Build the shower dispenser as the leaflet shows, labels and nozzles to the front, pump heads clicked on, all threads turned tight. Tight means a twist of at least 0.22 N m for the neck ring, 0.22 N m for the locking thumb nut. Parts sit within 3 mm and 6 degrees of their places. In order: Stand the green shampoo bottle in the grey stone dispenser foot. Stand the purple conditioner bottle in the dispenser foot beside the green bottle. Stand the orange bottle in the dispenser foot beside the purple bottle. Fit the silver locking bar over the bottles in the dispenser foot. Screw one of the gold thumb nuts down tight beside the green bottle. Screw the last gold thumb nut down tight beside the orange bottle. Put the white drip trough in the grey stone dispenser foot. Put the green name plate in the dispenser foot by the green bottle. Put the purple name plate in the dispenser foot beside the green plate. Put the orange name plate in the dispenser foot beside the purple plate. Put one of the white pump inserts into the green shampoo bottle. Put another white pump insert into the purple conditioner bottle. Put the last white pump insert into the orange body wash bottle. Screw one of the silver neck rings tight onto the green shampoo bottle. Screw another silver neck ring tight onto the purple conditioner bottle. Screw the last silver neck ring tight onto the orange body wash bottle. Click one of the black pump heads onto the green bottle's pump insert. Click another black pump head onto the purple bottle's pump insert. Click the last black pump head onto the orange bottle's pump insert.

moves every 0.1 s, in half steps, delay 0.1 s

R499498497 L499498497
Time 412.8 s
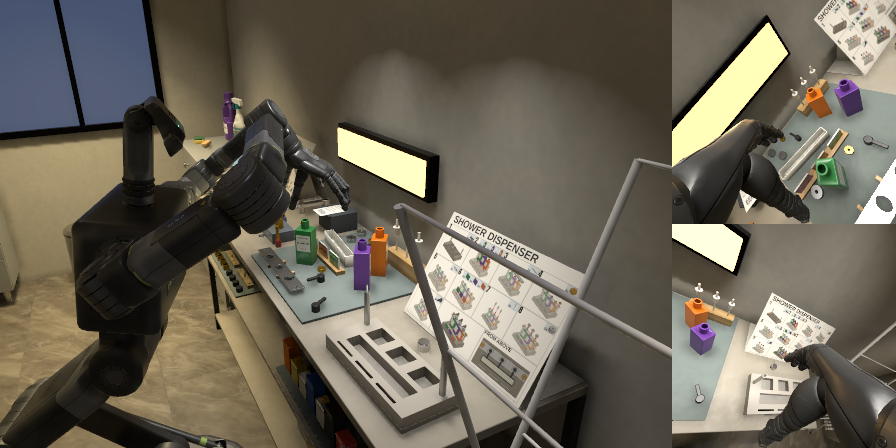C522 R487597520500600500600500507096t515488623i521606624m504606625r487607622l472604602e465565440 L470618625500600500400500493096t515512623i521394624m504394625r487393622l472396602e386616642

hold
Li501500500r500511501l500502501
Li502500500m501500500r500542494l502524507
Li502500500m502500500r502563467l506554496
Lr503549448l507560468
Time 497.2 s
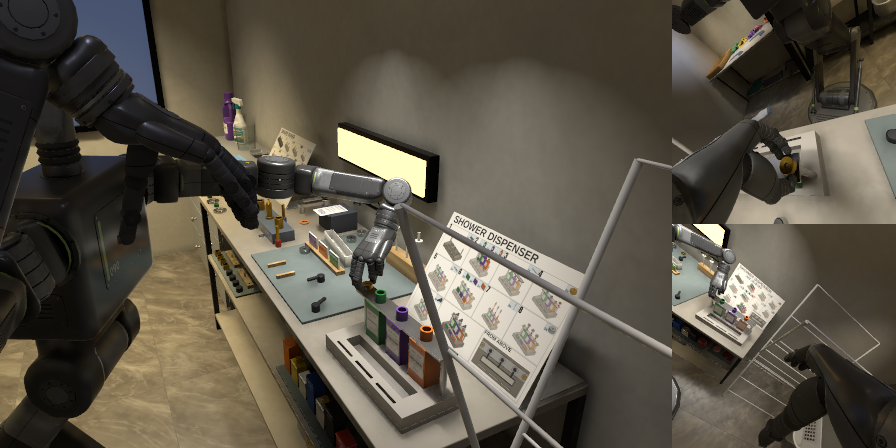C522 R462548369500600500590500544096t515488623i521606624m504606625r487607622l472604602e417565325 L515646515500600500556500583029t514475624i523431625m507431625r490457558l478459552e457589552

L497498503500406500500r500502505l501501506
L497496503498398500500t500501500r500500504
L498496501499396498500r500499503l501501504
L498496500499404498500r500500502e441478561
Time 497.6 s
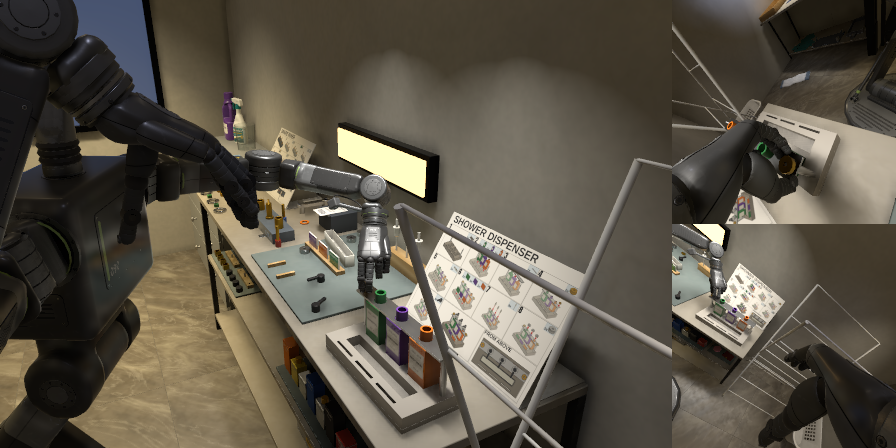C522 R461548369500600500590500544096t515488623i521606624m504606625r487607622l472604602e418565325 L514646515500600501492499600031t515476624i523430625m507430625r490459564l479461558e444588570

L499496498499410498500
L499496498498420500500r500501501e467464531
L498498500498428500500
L498498500498432500500r500500501
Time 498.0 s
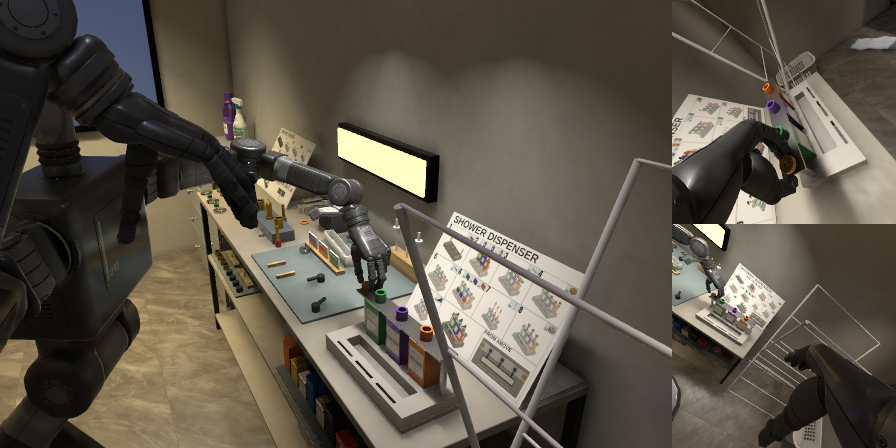C522 R461548369500600500590500544096t515488623i521606624m504606625r487607622l472604602e418565325 L514646515500600501434499575031t515476624i523430625m507430625r490460566l479461559e437581577

L498498500498434500500e498476501
L498498500500432500500
L498498500500430500500
L500500500500424500500
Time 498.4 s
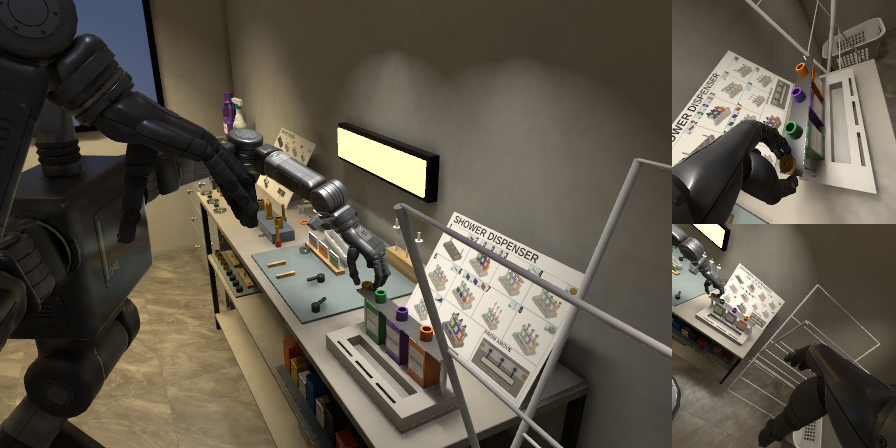C522 R461548369500600500590500544096t515488623i521606624m504606625r487607622l472604602e417565325 L514646515499600500407499536031t515476624i523430625m507430625r490460566l479461560e437578576

L502498500500416498500
L500498498500406498500e545506462
L500498498500398500500
L502498499500394500500
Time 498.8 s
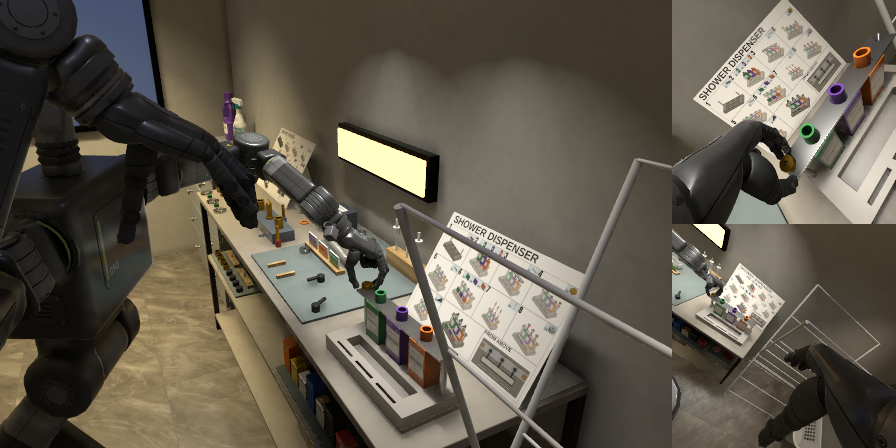C522 R461548369500600500590500544096t515488623i521606624m504606625r487607622l472604602e418565325 L514646515500600500404500473031t515476624i523430625m507430625r490460566l479461560e445580569

L502498500502394500500e562508425
L498500500501396502500
L498498500500394502500
L498500500500404502500t500497500i500503500m500504500e543506428
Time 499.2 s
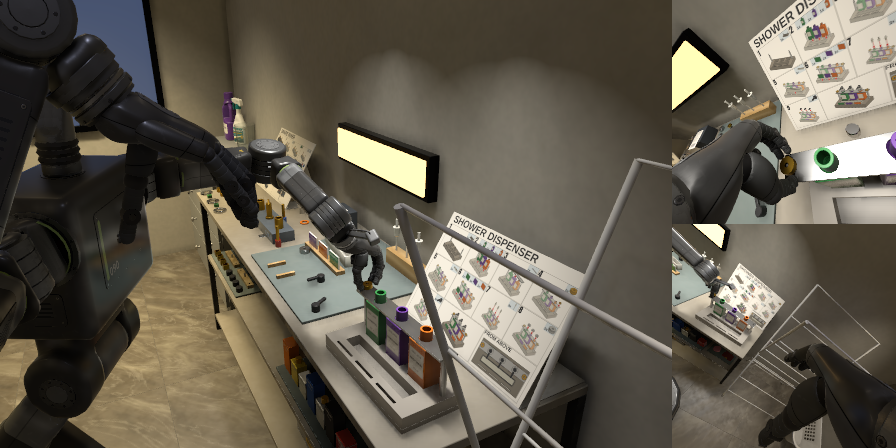C522 R462548369500600500590500544096t515488623i521606624m504606625r487607622l472604602e417565325 L515646515501600500449500414031t515476624i523430625m507430625r490460566l479461560e457584554

L498500501501434502500t500496500i500504500m500505500e530486448
L498498501501466502500i500504500m500505500e516480469
Lt500497500i500504500m500504500
L498498501500496500500t500497500i500504500m500501500
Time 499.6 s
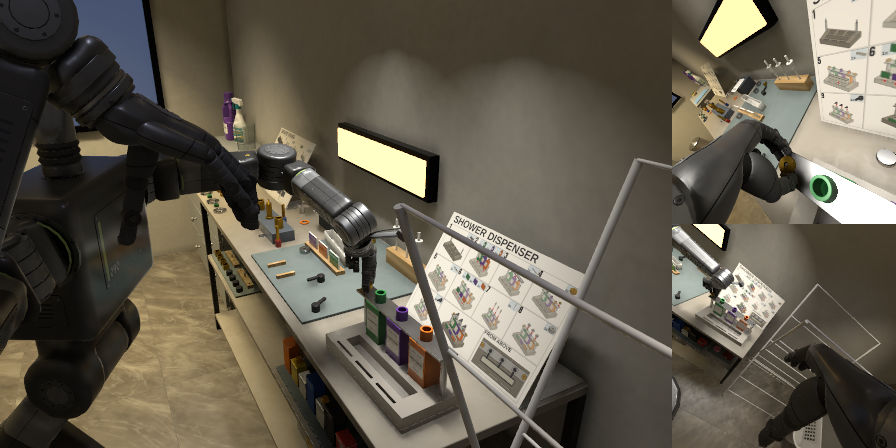C522 R462548369500600500590500544096t515488623i521606624m504606625r487607622l472604602e417565325 L515646515500600500489500401023t515473624i523434625m507434626r490460566l479461560e461581546

Lt500497500
L498498501500508500500t501493498i500503499m499506498r500500499
L498498501500528500500t502482494i499509497m499512495r500500497l500500498
L498498501500552500500t502482494l501500497
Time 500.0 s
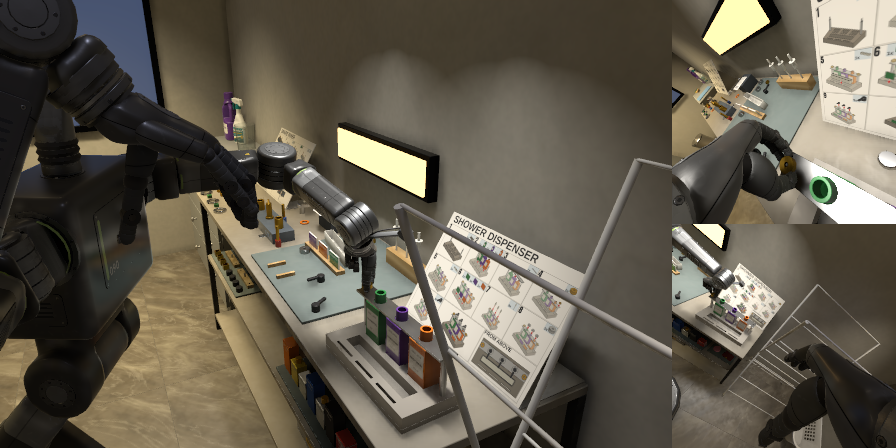C522 R462548369500600500590500544096t515488623i521606624m504606625r487607622l472604602e417565325 L515646515500600501484501401020t515470624i524436625m506435626r490460566l479461559e460581548

L498498501498578500500t501483495i498509497m500511496r500500497e469480556
L497498503498596500500t499484495r500500497l501499497
L497498503500602500500m500510497r500500497
L498498501500602500500t499483494m500510496r500500497l500500498
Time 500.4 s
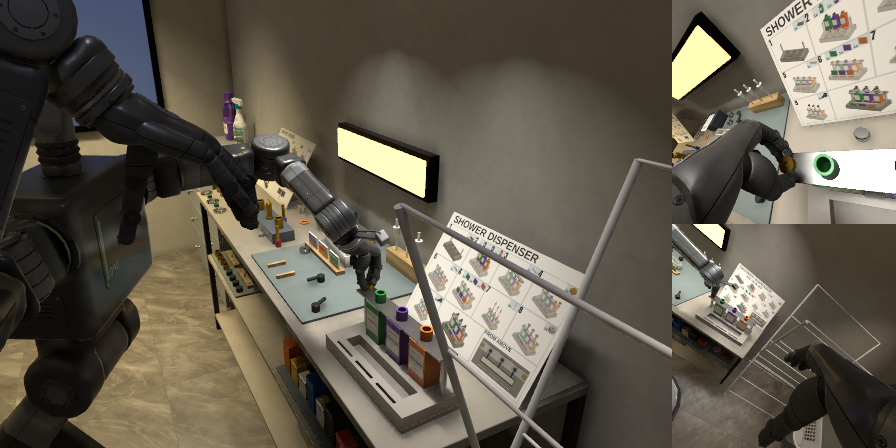C522 R461548369500600500590500544096t515488623i521606624m504606625r487607622l472604602e417565325 L515646515500600500431500427018t517470624i523437625m506437625r490460562l479460556e452578561

L498498501500604500500t499482494i499509497r500500497l500500498
L497498503498602500500t499480493i499510497m499511495l500500498
L497498503498596500500t499481494r500499498l500499498e446492550
L497498503498588500500t498482494i499509497
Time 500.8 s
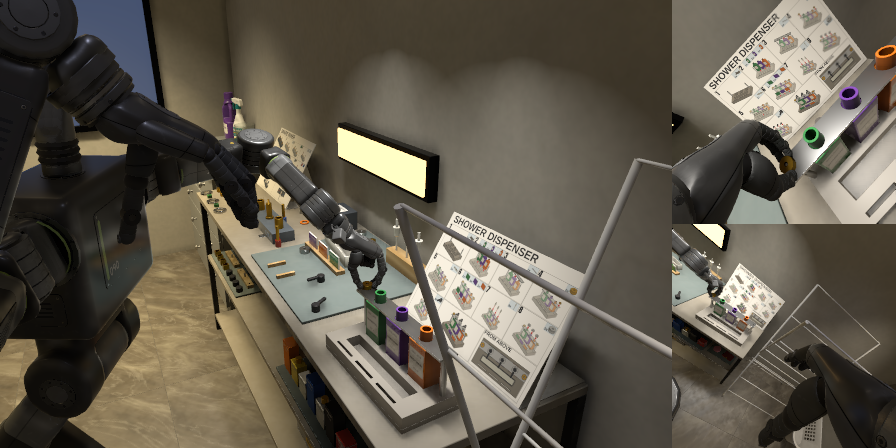C522 R462548369500600500590500544096t515488623i521606624m504606625r487607622l472604602e417565325 L514646515500600500400500494018t517469624i524437625m506436625r490460558l479460553e440577574

L498498501500578500500t498483495m500510496r500499498l500499499
L498498501500570500500t498484495r499499499l500499499
L497498503498562500500t498485495i498508498
L499498504498562500500i498507498r500499499l500499499
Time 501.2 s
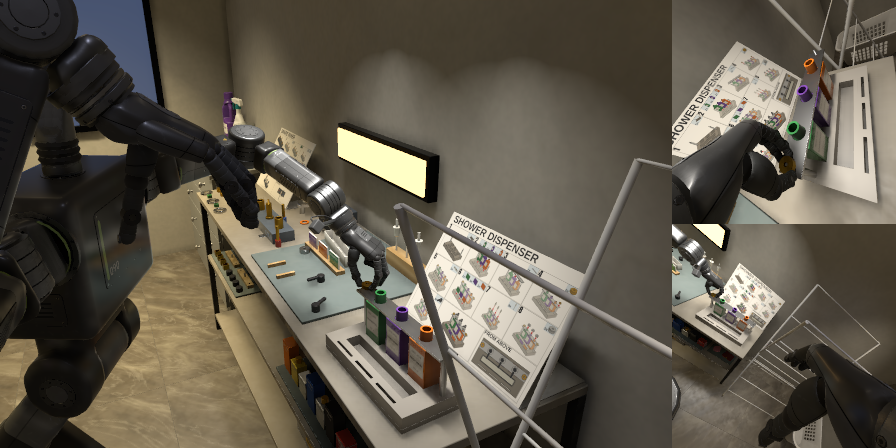C522 R462548369500600500590500544096t515488623i521606624m504606625r487607622l472604602e417565325 L514646515500600501412500548018t516469624i524437625m506436626r490459557l478459551e437576577

L499498504500562502500m500510496r500498499
L500498502500562502500t498486496e510540492
L500498502498568501500e514560485
L499498504498582501500m500509497
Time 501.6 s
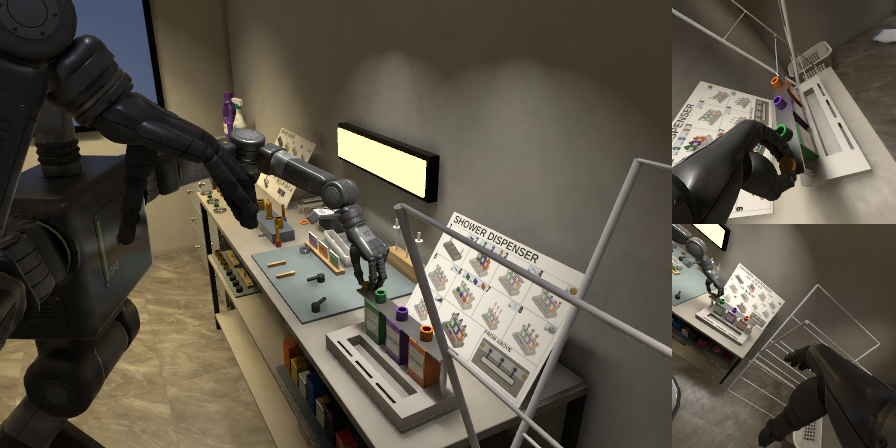C522 R461548369500600500590500544096t515488623i521606624m504606625r487607622l472604602e418565325 L514646515500600501443499582018t515470624i523437625m506436625r490457556l478458551e438584575

L499500504500594500500
L500500502500600500500
L500498502500602500500
L500500500500604502500t498487496i499507498
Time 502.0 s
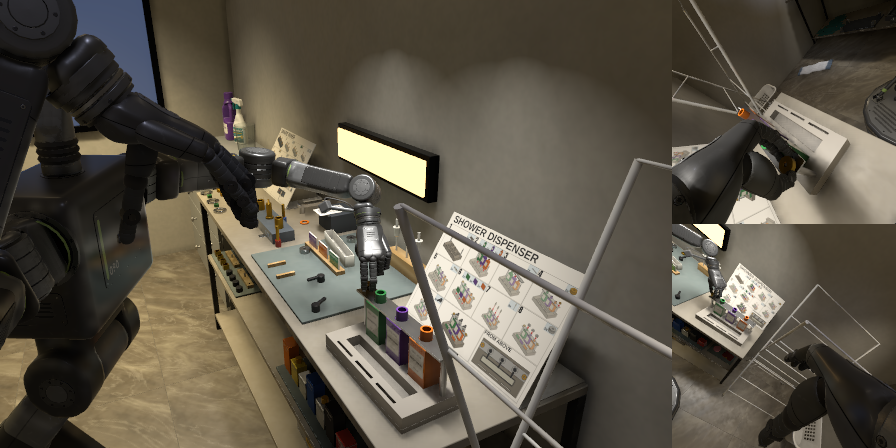C522 R461548369500600500590500544096t515488623i521606624m504606625r487607622l472604602e417565325 L514646515501600500508500600018t515469624i523437625m506436626r490457556l478458551e450589562

L500500500501598502500t498491498i500505499m500507498e569488398
L500498500502568500500t500497499i500501499m500502499
L500498500502536500500t501500500i500499500m500499500
L498498501502514500500t500501500i499498500m500498500
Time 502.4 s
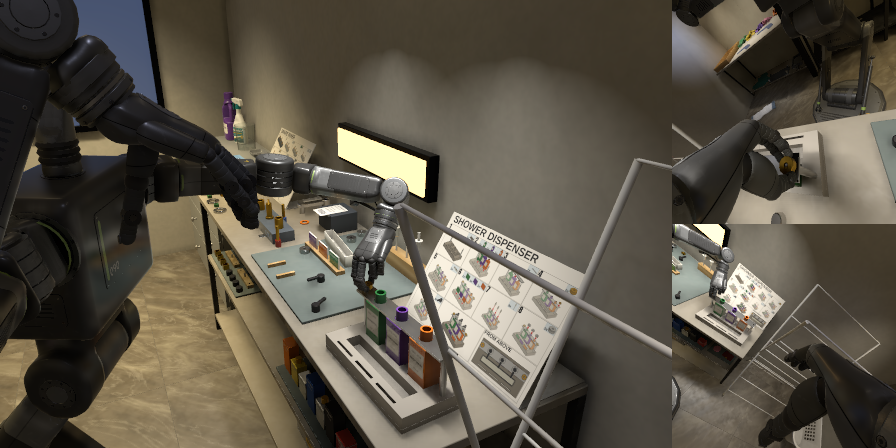C522 R462548369500600500590500544096t515488623i521606624m504606625r487607622l472604602e418565325 L515646515500600499561500579020t516471624i524437625m506436626r490457556l478458551e460588548

L498498501t499501500i500498500m500497500
Lt499502500i500497500m500497500
Lt499504500i500496500m500496500
hold
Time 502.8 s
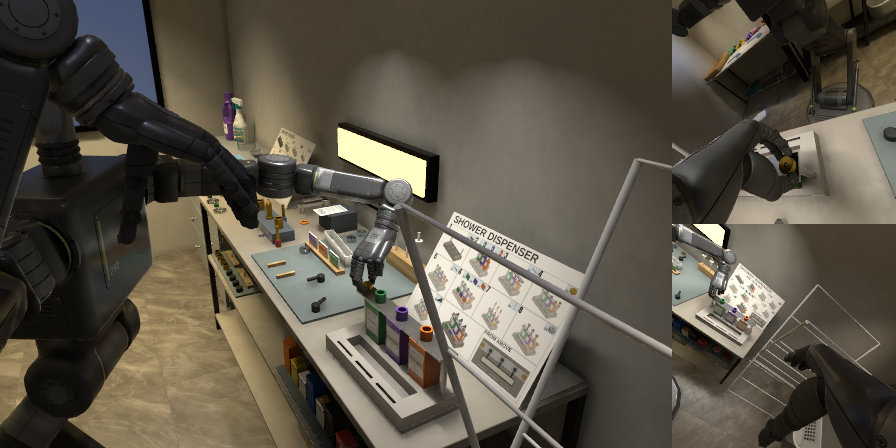C522 R462548369500600500590500544096t515488623i521606624m504606625r487607622l472604602e418565325 L515646515500600500564500577025t516473624i523434625m506432626r490457556l478458551e460588547

Lm500498500r500501502l500501501
L498498501500486500500r500502506l501502505
L498498501500464500500i500499500r500501504l500502504
L497498503500436500500r500503504l501502504e460500568
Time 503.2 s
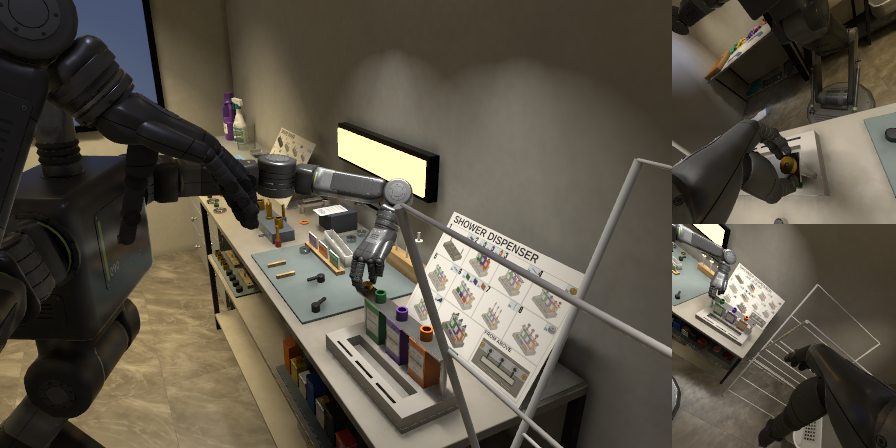C522 R462548369500600500590500544096t515488623i521606624m504606625r487607622l472604602e418565325 L515646515500600500559500581030t515476624i523431625m506430626r490459560l478460554e458588550

L497498503500412500500r500502504l501502503
L497498503498396500500m501500499e428494595
L495498503499394498500l500500502
L496498501499398498500r500500502
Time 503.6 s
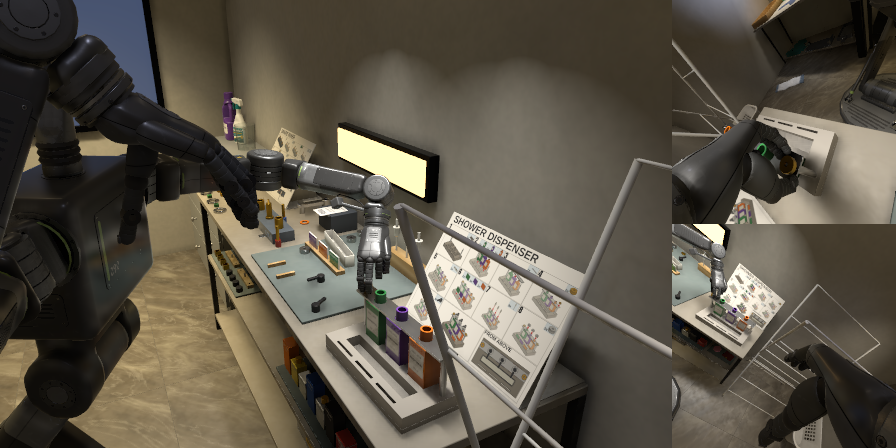C522 R461548369500600500590500544096t515488623i521606624m504606625r487607622l472604602e418565325 L515646515500600501497499600031t515476624i523430625m506430625r490461564l479462558e445587568

L498498500498408500500e453460548
L499498498498416500500r500499501l500499501e470434529
L498496500499426498500r500499501
L496498499499434498500e487456509
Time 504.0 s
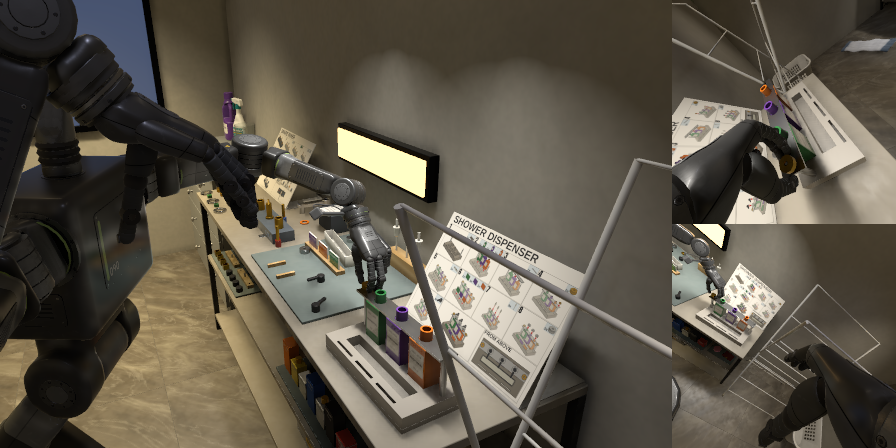C522 R461548369500600500590500544096t515488623i521606624m504606625r487607622l472604602e417565325 L514646515500600501437499578031t515476624i523430625m507430625r490460566l478461559e438576576

L496500501498438500500
L498498500498438500500
L500498500500434500500
L500498498500434500500
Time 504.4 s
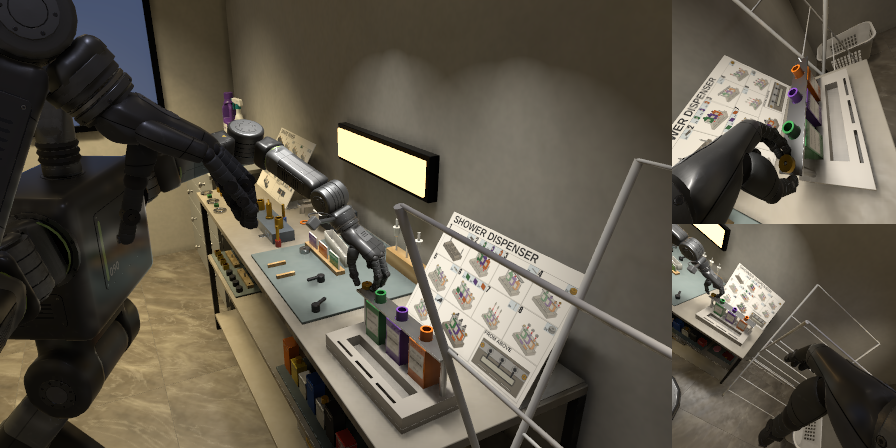C522 R461548369500600500590500544096t515488623i521606624m504606625r487607622l472604602e418565325 L514646515500600500409500541031t515476624i523430625m507430625r490460566l478461559e438572576

L502498499500428500500e523504481
L502498500500414500500
L500496500500402500500e549504455
L500498498500396500500
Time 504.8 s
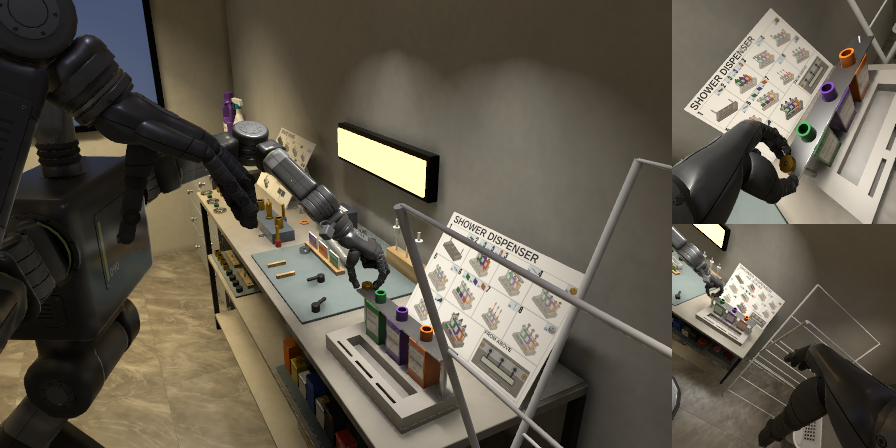C522 R461548369500600500590500544096t515488623i521606624m504606625r487607622l472604602e418565325 L514646515500600500401500485031t515476624i523430625m507430625r490460566l478461559e444574570

L500498498500392500500e564502426
L500500500500392500500
L500498500502394500500
L498500501501394502500e549518420
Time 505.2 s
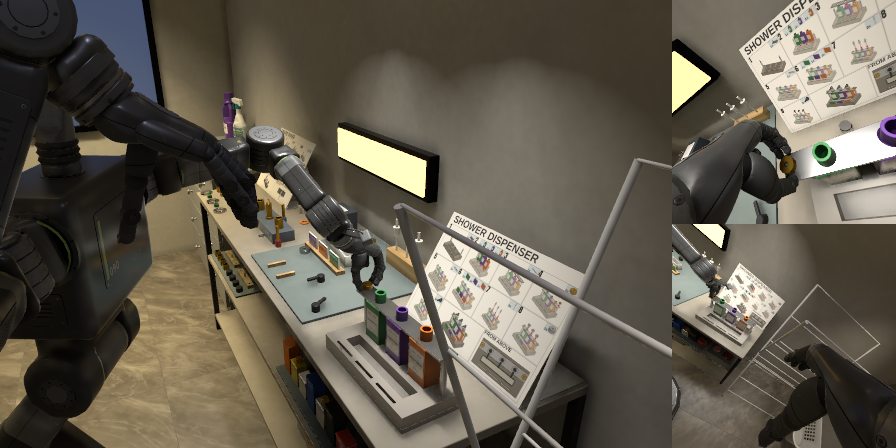C522 R462548369500600500590500544096t515488623i521606624m504606625r487607622l472604602e418565325 L515646515501600500440500420031t515476624i523430625m507430625r490460566l478461559e456576555

L498500501500404502500t500496500i500503500m500503500
L498500500500434502500t500495500i500504500m500504500
L496500501500466502500t500495500m500504500
Lt500496500i500504500m500504500
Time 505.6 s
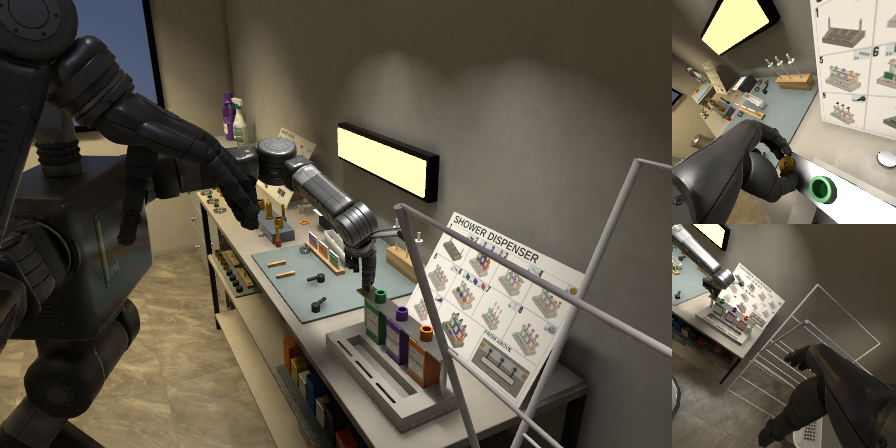C522 R462548369500600500590500544096t515488623i521606624m504606625r487607622l472604602e418565325 L515646514500600500494500400024t515472624i523433625m507433625r490460566l478461559e462579545

L497498503500496500500t499500500i500504500m500504500
L498498501t500491497i500503499m499504498r500500499
L498500501500508500500t502475491i499509497m499509496r500500497l501500498
L498498501500530500500t504467486i498513495m499513494
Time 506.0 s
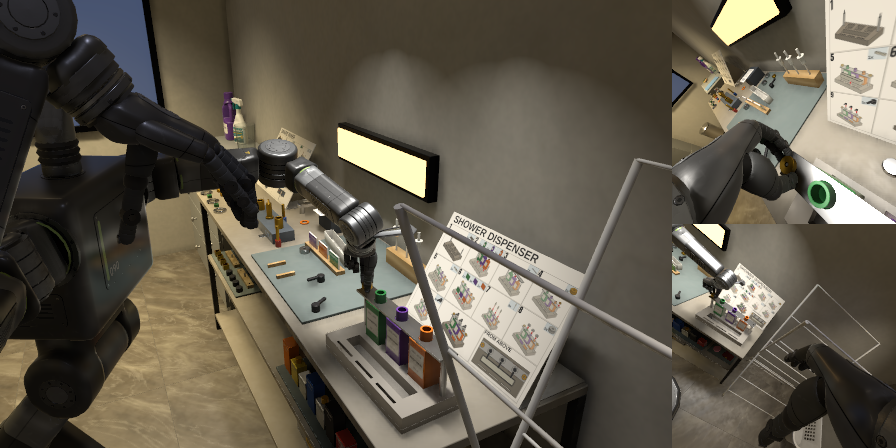C522 R462548369500600500590500544096t515488623i521606624m504606625r487607622l472604602e418565325 L515646514500600500498500400020t515470624i524435625m506436625r490460566l478461559e462579544

L497498503500554500500t503471488r500500497l501500497
L499498504500580500500i498514496r500500497e472476553
L499498504500598500500t502473489m500512495r500500497l500500498
L499498504500606500500t501475490i498513496m500511496r500500497l500500498
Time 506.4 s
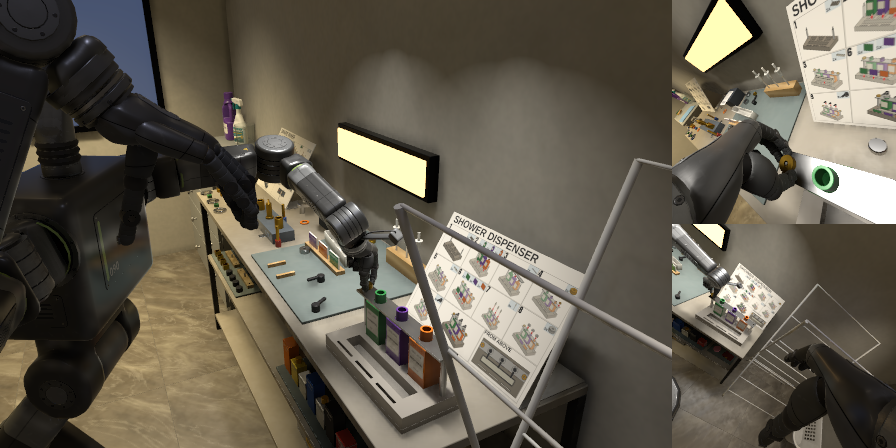C522 R461548369500600500590500544096t515488623i521606624m504606625r487607622l472604602e418565325 L514646514500600501454500411018t516469624i523435625m506436624r490460562l479461556e456575555

L499498504498606500500t501477491i498512496m500510496r500500497l500499498e443484576
L500498502498606500500t501479493i499511497m500508497l500499498
L500498502500608500500t500481493i499510497m500507497r500499498l500499498
L500498502500606500500t500482494i499509497r500499498l500499498
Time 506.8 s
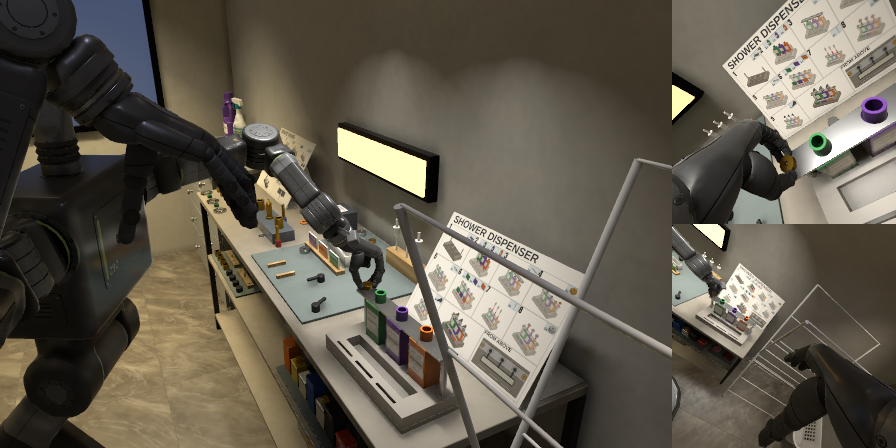C522 R461548369500600500590500544096t515488623i521606624m504606625r487607622l472604602e417565325 L514646515500600501405500469018t516469624i523435625m506437624r490460559l479460553e444573570

L498498500498600500500t500483495m500506498e460482535
L498498500498584500500r499499499l500499499
L498498500498568500500t500482494i499510497m500508497
L498498500500558500500t500484495i499508498m500507498r500499499
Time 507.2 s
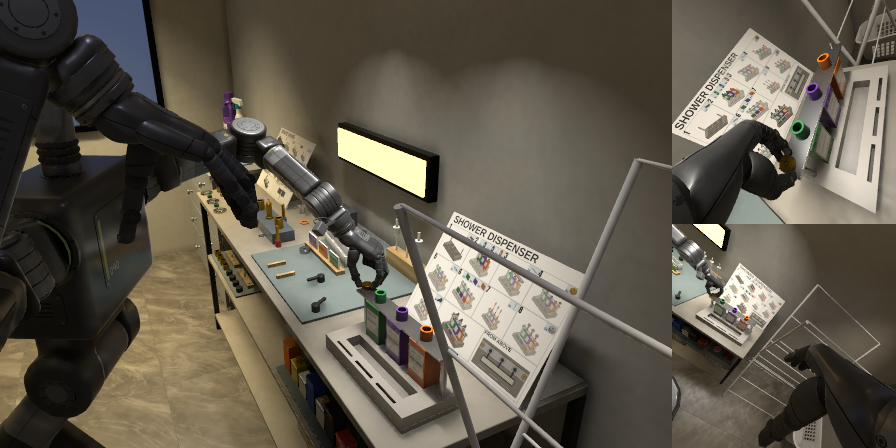C522 R462548370500600500590500544096t515488623i521606624m504606625r487607622l472604602e418565325 L514646515500600501406500535019t516469624i523435625m506436625r490459557l478458551e438571575

L500498500500556500500t500488496i499506498m500505498r500499499
L500498500500558500500r500499499
L500498500500558500500e501548502
L498498500498560500500t500485495i499508498m500506498e504562499
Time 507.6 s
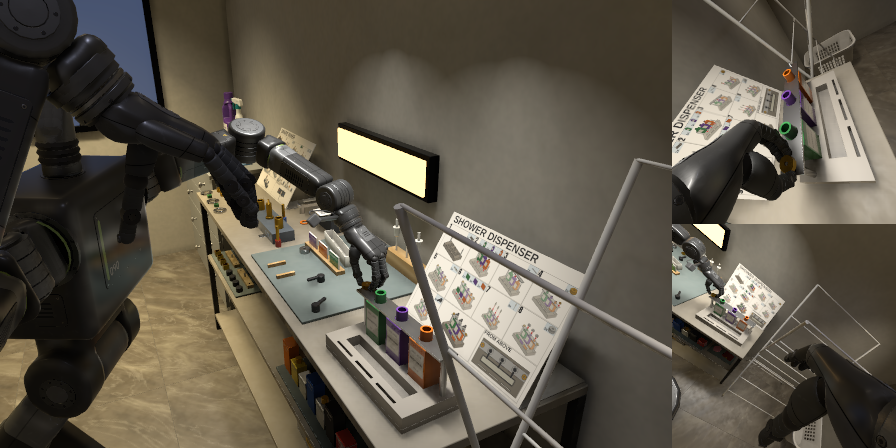C522 R461548369500600500590500544096t515488623i521606624m504606625r487607622l472604602e418565325 L514646515500600501428499570019t515470624i523435625m506436625r490458556l478458551e438576575

L498498500498570500500t500482495e514566487
L498498500500582500500t501481494i499509498m500507497
L498498500500592500500
L498498500500602498500t500484495
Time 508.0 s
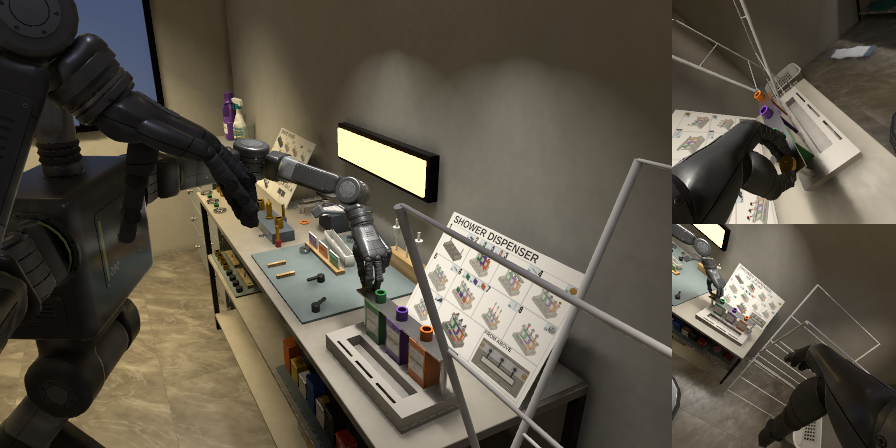C522 R462548370500600500590500544096t515488623i521606624m504606625r487607622l472604602e418565325 L515646515500600500475500597019t515469624i523435625m506436625r490457556l478458551e444586569

L498498500500606498500t501482494
L498498500502608500500t501481494i499510497m500508497e574502397
L496498499502592500500t500489497i499506498m500505498
L496498499502562500500t500499500i500501500m500501500
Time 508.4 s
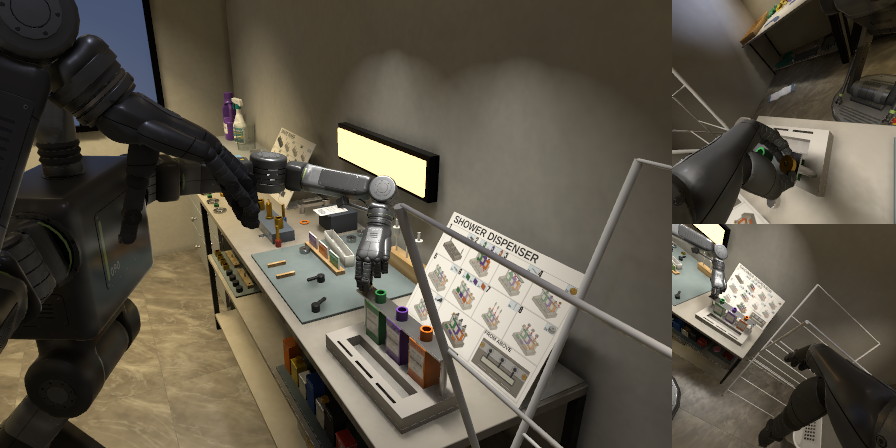C522 R462548369500600500590500544096t515488623i521606624m504606625r487607622l472604602e417565325 L515646515500600499548501588019t515469624i523436625m506436625r490457556l478458551e458588551

L496498501502532500500t500501500i500499500m500499500
Li500497500m500497500
Lt500500499i500497500m500496500
Lt500500499i500496500m500496500
